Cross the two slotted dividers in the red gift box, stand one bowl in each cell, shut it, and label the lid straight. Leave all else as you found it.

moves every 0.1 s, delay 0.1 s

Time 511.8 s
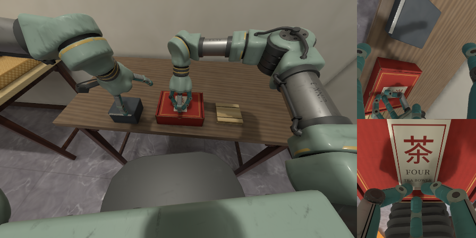C553 R502603342498597475583487445016t500485646i514508646m486508647e567536328 L455574337494586551420465549142t500582647i571459647m429459647e390514292

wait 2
Rt500498501
R502494499
R504481499
R515469500
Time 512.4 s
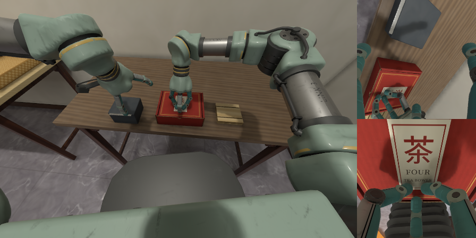C553 R502601342498597475582487445017t500484647i514508646m486508647e567535328 L455574337494586551420465549142t500582647i571459647m429459647e390514292

R532463501
R549464503t500492500i507504500m493505500
R559467504t500484499i514508500m486509500 L501498499
R561468504t500494499i506503500m494504500
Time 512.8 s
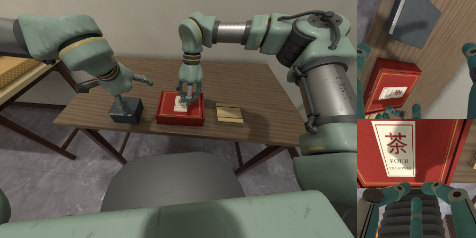C553 R516589343498597475583487445031t500475647i520511646m480511647e578527323 L455574336494586551420465549142t500582647i571459647m429459647e390514292

R561468504t500492500i508505500m491505500
R560468504t500496500m495503500
R559468504t500487500i512507500m488506500
R549474503t500482500i517509500m484509500
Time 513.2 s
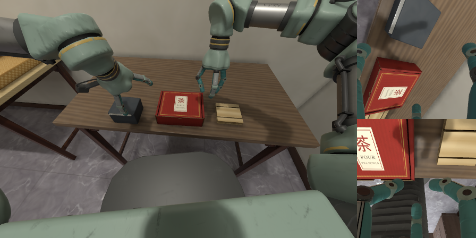C553 R537578345498597475583488445051t500466647i529517647m471517647e593520315 L455574337494586551420465549142t500582647i571459647m429459647e390514292

R529484501t500476500i521512500m479512500
R511493499t500475500i523513500m477513500
R501498499t500478500i523514500m476514499
Rt500477500i523513499m477513499
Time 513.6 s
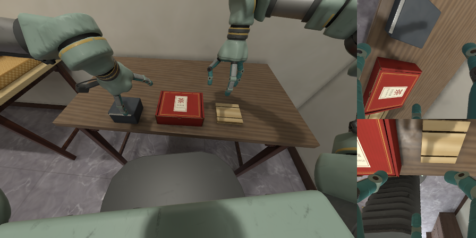C553 R544574346498597474583487445112t500436647i556532647m444532648e597518312 L455574337494586551420465549142t500582647i571459647m429459647e390514292

hold
Rt500491500
Rt500495499
Rt500498499
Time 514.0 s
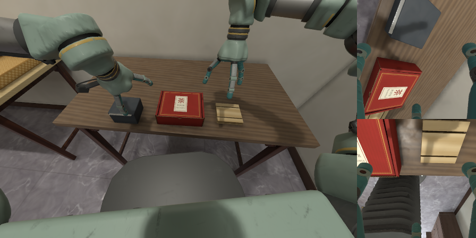C553 R544574346498597474583487445142t500419647i571541646m429541646e597518312 L455574337494586551420465549142t500582647i571459647m429459647e390514292

hold
hold
hold
hold
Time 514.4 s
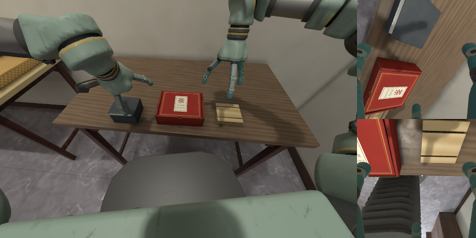C553 R544574346498597474583487445142t500418646i571541646m429541646e597518312 L455574337494586551420465549142t500582647i571459647m429459647e390514292

hold
hold
hold
hold
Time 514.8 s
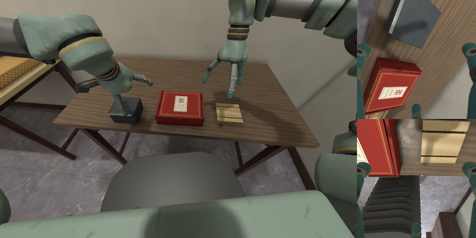C553 R544574346498597474583487445142t500418646i571541646m429541646e596518312 L455574337494586551420465549142t500582647i571459647m429459647e390514292

hold
hold
hold
hold
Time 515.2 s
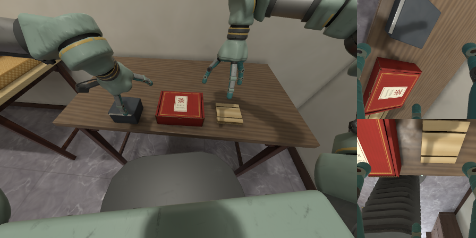C553 R544574346498597474583487445142t500418646i571541646m429541646e597518312 L455574337494586551420465549142t500582647i571459647m429459647e390514292

done
